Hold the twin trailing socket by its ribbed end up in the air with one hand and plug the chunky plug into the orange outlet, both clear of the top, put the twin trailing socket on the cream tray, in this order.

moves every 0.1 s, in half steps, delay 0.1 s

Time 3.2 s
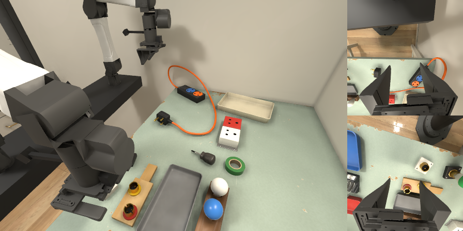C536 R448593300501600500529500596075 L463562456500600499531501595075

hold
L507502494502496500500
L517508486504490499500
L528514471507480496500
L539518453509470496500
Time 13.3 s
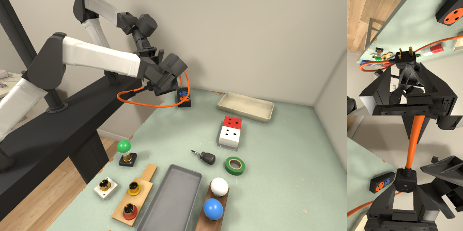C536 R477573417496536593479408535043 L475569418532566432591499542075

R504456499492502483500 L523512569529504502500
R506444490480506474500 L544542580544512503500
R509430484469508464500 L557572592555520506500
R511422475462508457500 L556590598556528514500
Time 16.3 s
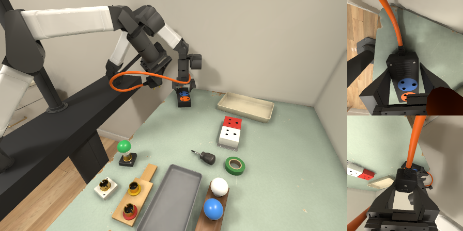C536 R481564403539581544455475586043 L511612462501600490600499499075

L495512497522500505500
L500512490532500505500
L501514477532500505500
L501518451520502506500
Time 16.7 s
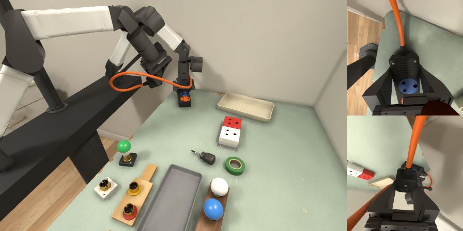C536 R481564403539581544455475586043 L511612462499600507600501500066

L501520422
L501520402495504503500
L498522396491504504500
L497522411
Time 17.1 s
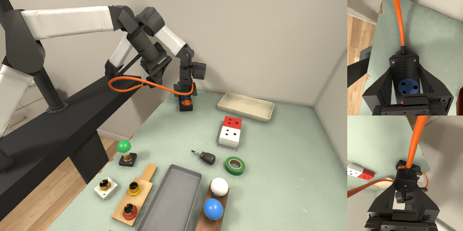C536 R481564403539581544455475586043 L512612450498599513600502500066

L496522427488500503500
L495522448
L493522461
hold
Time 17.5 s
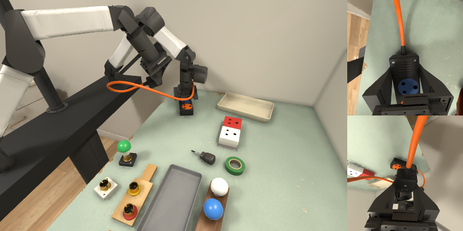C536 R481564403539581544455475586043 L512612443499599513600501500066

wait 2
L498510480494486493509
L501498487495472485500
L502502489482468482500
L501502487463476482500
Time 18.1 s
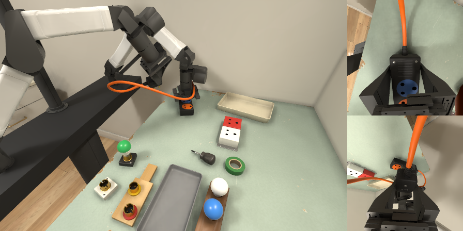C536 R481564403539581544455475586043 L512613444502599513599496511075

L506500482447486483500
L505502485438496487500
L503506485435500494500
L500508480436504496500
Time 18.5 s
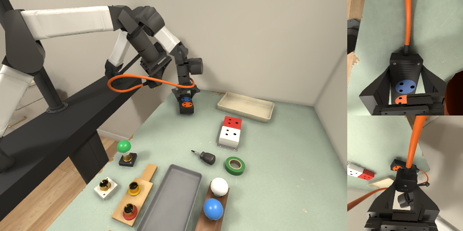C536 R481564403539581544455475586043 L513613443512598483598491520075

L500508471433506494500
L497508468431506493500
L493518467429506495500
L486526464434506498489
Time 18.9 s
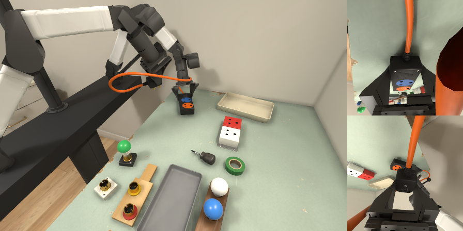C536 R481564403539581544455475586043 L513613444516587453597494521075

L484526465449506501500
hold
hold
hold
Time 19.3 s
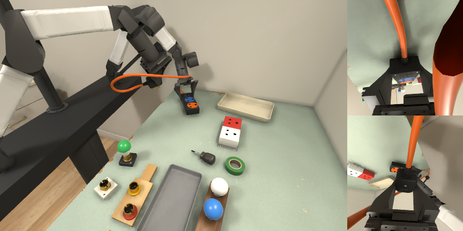C536 R481564403539581544455475586043 L517612444522578441597488519068

L453532461
hold
L451532466473500524500
L449532464
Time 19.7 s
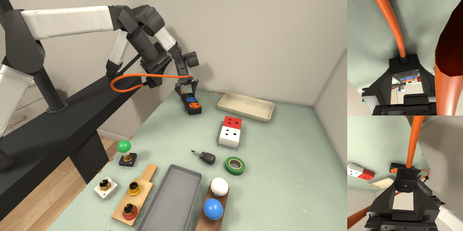C536 R481564403539581544455475586043 L518612444523577441597486519067

hold
L449534464473500526496
hold
L451532464477502526509
L463530469494502528500
L475528479515500530500
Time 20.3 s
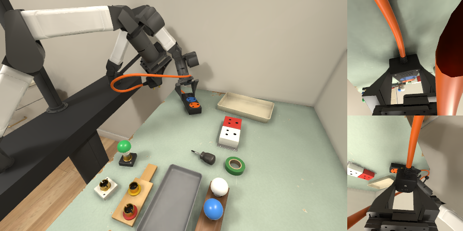C536 R481564403539581544455475586043 L518612444522577440597486518067

L480526484530500534500
L483526487538500533510
L488522490543502529500
L492512490546502525500
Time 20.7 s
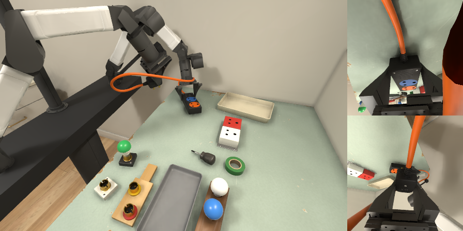C536 R481564403539581544455475586043 L517613444511591459598495517075

L500502492549502518500
L505498495552502511500
L505500495548500506500
L507500492545498500500
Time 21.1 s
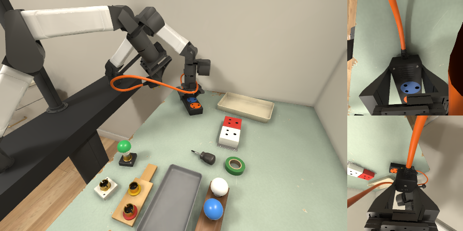C536 R481564403539581544455475586043 L517613444499600493599502515075

L510494488529492483500
L514492480513490466500
L512492479504490460500
L510486479500492461500
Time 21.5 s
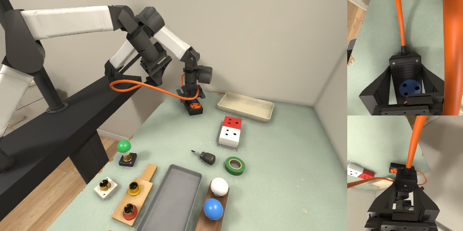C536 R481564403539581544455475586043 L517613444506599515598491519075

L507486478496494472500
hold
hold
L510492479494500491500
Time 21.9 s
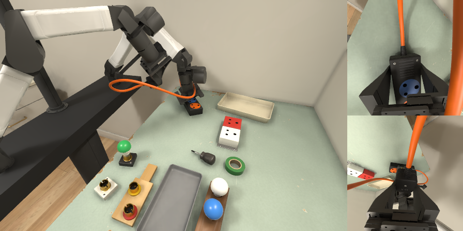C536 R481564403539581544455475586043 L517613443519596518595477522075

hold
hold
L510492479481496490500
L509490477467494489500
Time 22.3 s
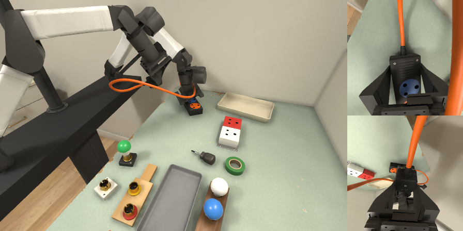C536 R481564403539581544455475586043 L517613443519596519595477522075

L513490466452498486500
L514490460445502483500
L514492460442506486500
L513496464441508491500
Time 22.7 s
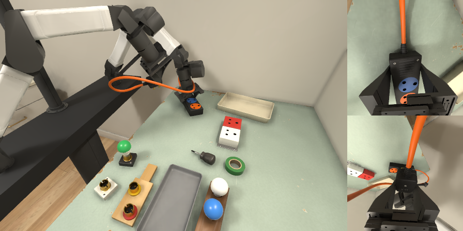C536 R481564403539581544455475586043 L518612441525597497593477529075

L503510477445510500500
L494522489446510508500
L485526499445510512500
L477524509445510512490
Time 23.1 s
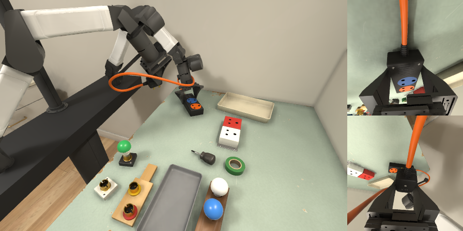C536 R481564403539581544455475586043 L519613439524590464594487532075

L486516511451508503500
L492514510458504497500
L490518510475500499500
hold
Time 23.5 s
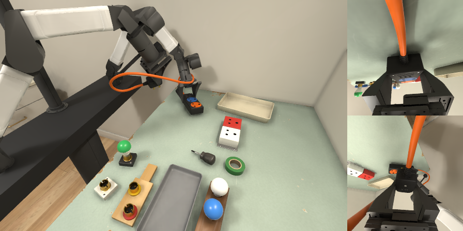C536 R481564403539581544455475586043 L519613439521573435596496527066

hold
hold
hold
L490518508499498506490
L491512504499498506490
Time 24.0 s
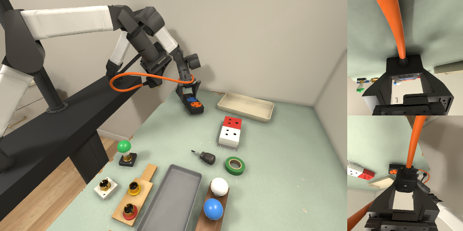C536 R481564403539581544455475586043 L519612439522570432596496526066

L489490498500498502490
L488464492502500498490
L479434486503498495490
L472408475502496491490
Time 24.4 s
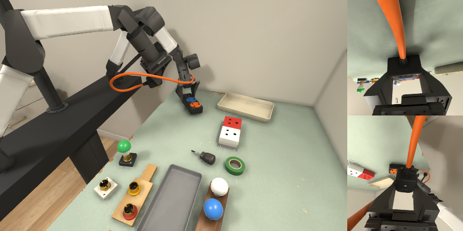C536 R481564403539581544455475586043 L517612438521571433596497526062

L464398465505494487500
L449406462509492484500
L424426463512488489500
L402440466516486497500
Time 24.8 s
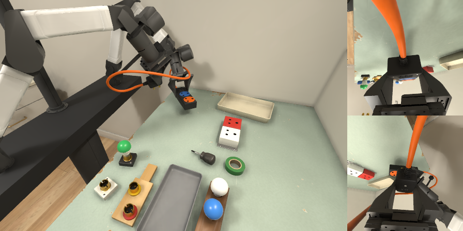C536 R481564403539581544455475586043 L507599434524575438595493529061

L396446466516486499500
L400444467515486495500
L412446470515486493500
L423446474513488493500
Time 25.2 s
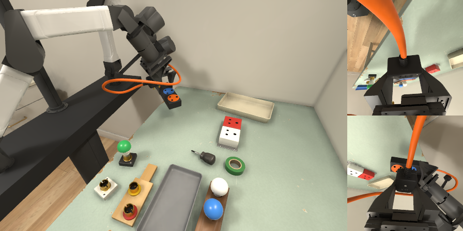C536 R481564403539581544455475586043 L486591428528583451593490537061

L443442476507492492500
L458436477502494491500
L475444481
L492452483496496491500
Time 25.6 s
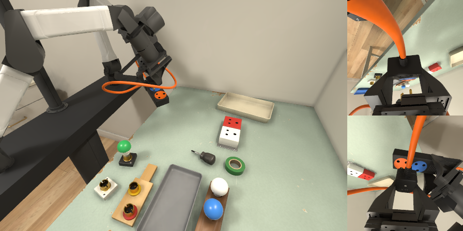C536 R481564403539581544455475586043 L472583424531586460590486541061

hold
hold
hold
L517468486
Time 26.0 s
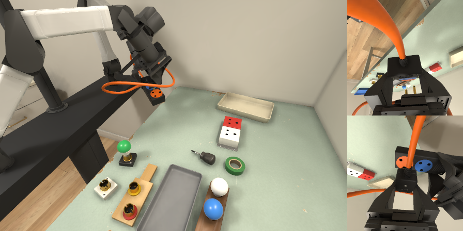C536 R481564403539581544455475586043 L468581424531587462590486542061

hold
hold
hold
hold
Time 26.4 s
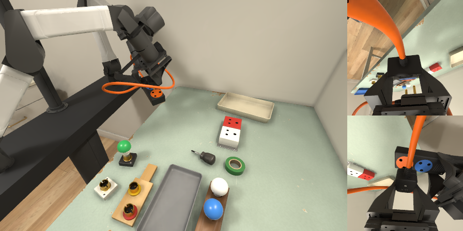C536 R481564403539581544455475586043 L468581424531587462590486542061

hold
hold
hold
R507460494
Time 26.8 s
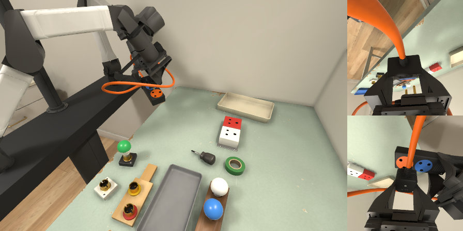C536 R481564403539581544455475586043 L468581424531587462590486542061

R507482494506502499500
R509502494508504507500
R510500498509502502500
R510496506507502496500
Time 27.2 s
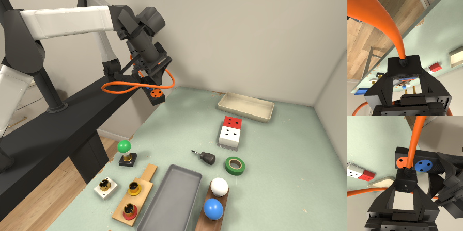C536 R481565402537581545456472586043 L468581424531587462590486542061

R506496507
hold
hold
R507478503505502493490
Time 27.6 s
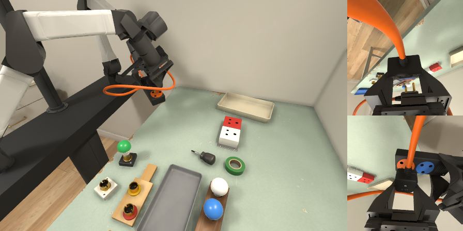C536 R481567402536581546457471585044 L468581424531587462590486542061

R505476505505502493490
R505476503505502493490
hold
hold
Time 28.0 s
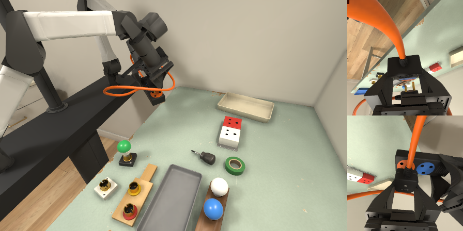C536 R481568402536581546457471585047 L468581424531587462590486542061

hold
hold
R509482504501500494500
R511496502497498497500
R513494505499500494500
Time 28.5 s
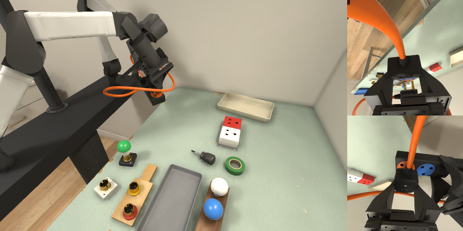C536 R481569402535582545457471586047 L468581424531587462590486542061

R513494512502500491500
R511506512504502491500
R507518515
R502508510
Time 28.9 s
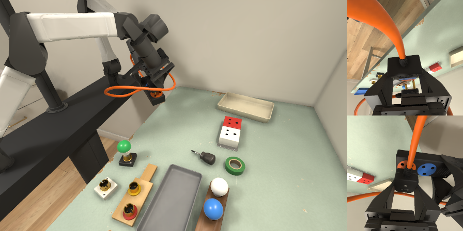C536 R482570403536581545456472585047 L468581424531587462590486542061

R507492503
hold
hold
hold
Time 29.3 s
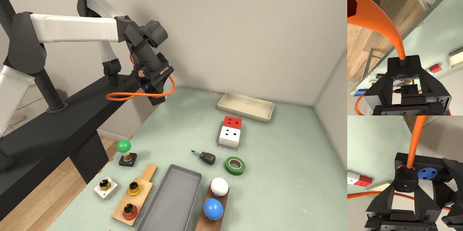C536 R481573405536581546456472585047 L468582425530588463590486542061

hold
hold
R506486499 L522464477489500486500
R500500498500500502500 L533454466479502480500
R491516498502500508500 L545442453469506472500
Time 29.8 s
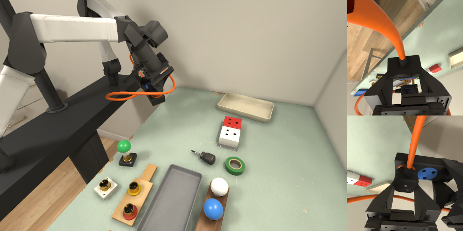C536 R481573405536581546456471585047 L468582425531588463590486542061

R477534499505502503500 L558420440457508462500
R466552495506504499500 L566398428449512454500
R468554493496500511500 L567390424451512454500
R477552497484494530500 L569390423455510453500
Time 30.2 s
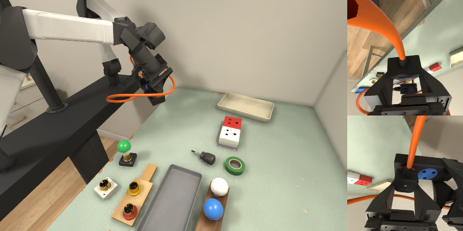C536 R480574405540577549456469584047 L468582424532585458590487542061

R484546503478490542500 L570394427457508454500
R482548504480490541500 L571396431
R473554500491498525500
R462560494501506506500
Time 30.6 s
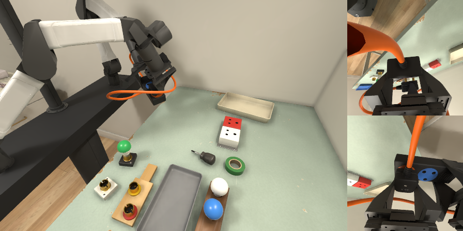C536 R482573405530584546454471584048 L469580424533583456590487542061

R457560489507510494500 L564400427
R461552488503510495500 L565398424458510456500
R466550493491502514500
R472550496481494533500
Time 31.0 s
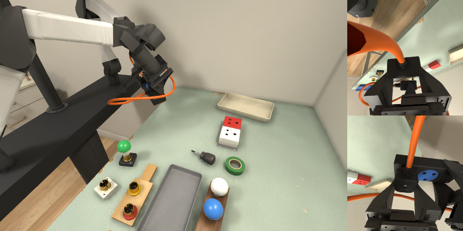C536 R481575405540576551455469583047 L469581424533584456590486542061

R482544500477490542500
R482542500478490540500 L568394428458508456500
R473546498491498523500 L566394428458508456500
R461554492501506506500
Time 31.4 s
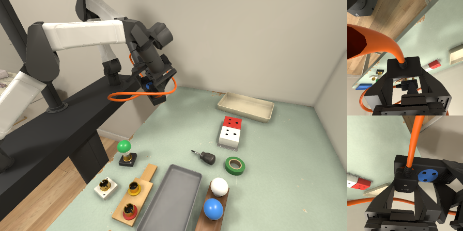C536 R482574406529584545454470584048 L469581424534583455589487543061

R454558488505510495500
R461546488507510492500
R466544493496504509500 L563394425458510456500
R471546496484494530500
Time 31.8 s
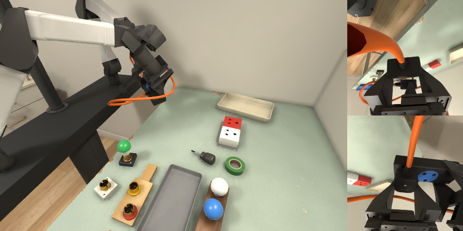C536 R481575405540577550456469584048 L469581424534583455590486541061

R482542500477488542500 L566392426456506457500
R482544504477488542500
R473550500489494525500 L565398430
R462560494501504506500
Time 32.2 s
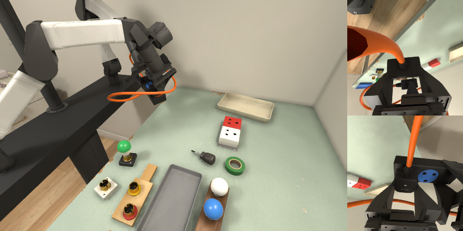C536 R482574405529584545454471584048 L469580423535581454589486543061

R454560488505510495500 L560398427
R459550489507510492500 L561396425458512456500
R466548493496502509500
R472548496482492529500 L564394427
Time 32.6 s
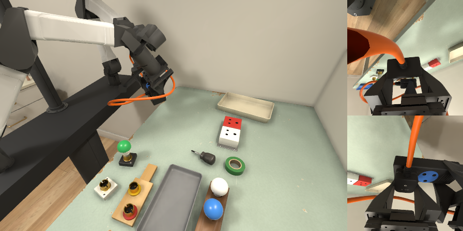C536 R481575405540577550456468584048 L469581424535582454590485541061

R484542500474486541500
R484540503478486540500
R475544499490496521500
R461552492501506504500 L564392429461514453500
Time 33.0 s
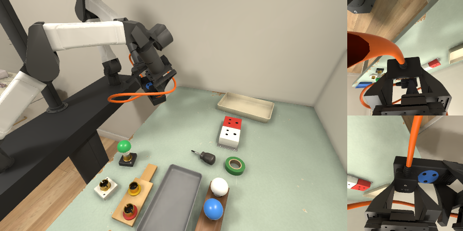C536 R482575406528585545454470584048 L469581423535581453589487544061

R456552487507510492500 L564390427459514454500
R461542490506508490500
R468542493494500510500
R473546498482492531500 L564388427456508457500
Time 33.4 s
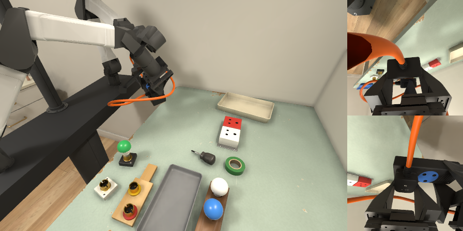C536 R481576405540577550456468584048 L469581424534581453590485541061

R482542504476486540500
R484542503478486540500 L564390427
R475550499489494523500
R464558494499504506500 L562394429461514455500
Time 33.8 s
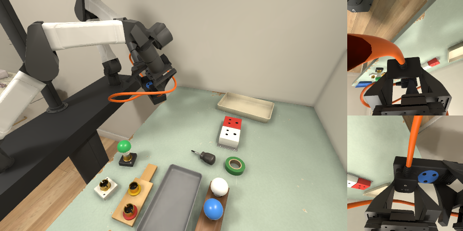C536 R482575406529584545454470584048 L469580423536580452589487544061

R456560487505510495500
R461548488506510489500
R467546491498504502500 L563390425456512457500
R472548496485494524500 L563390425
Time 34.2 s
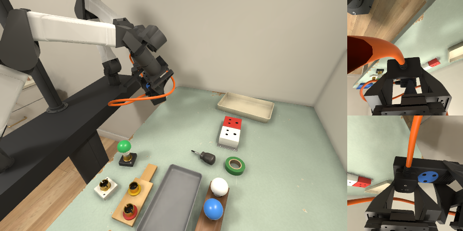C536 R481576405540577550456468584048 L469581424535581453590484541061

R480548500477486536500
R487544505476486540500 L566388426
R482544504483490533500
R471550496495500515500
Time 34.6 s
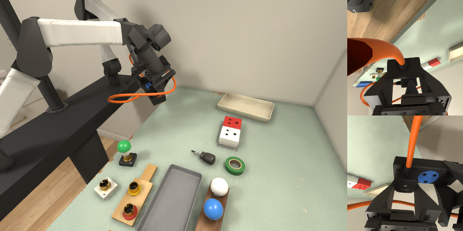C536 R482576406530584546455470584048 L469581424535580452589487543061

R458558487501506504500
R458552487507510492500 L561388423459516454500
R462546488505508493500
R467546491493500508500
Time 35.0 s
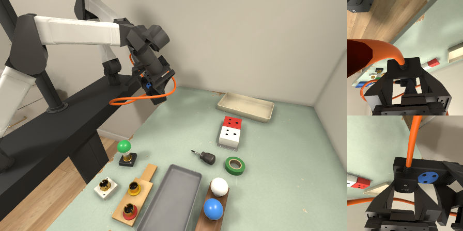C536 R481577406536580549456469584047 L469581424535580452590486542061

R474546495483490526500
R484542500477486536500
R487540505476486540500
R480542502487492525500 L564386429457510454500
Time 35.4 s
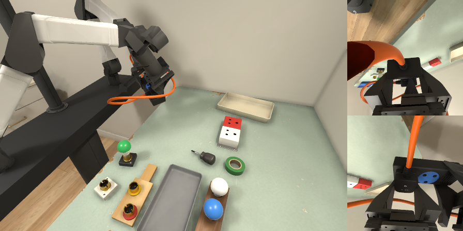C536 R481577405533582547456469584047 L469581423535580451590486542061

R466552495499502506500
R454560486503510497500
R460544486508512488500 L563382423
R465540491500504498500
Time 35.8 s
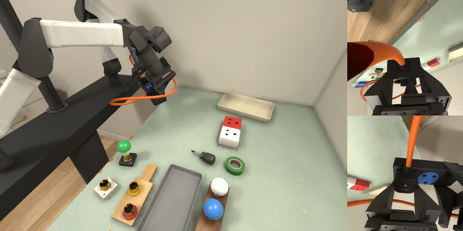C536 R481578406533581548456469584047 L469581424536580452589486542061

R472542496488494519500 L563382425454508457500
R480542500479488533500
R487540507476484540500
R480546504483488534500
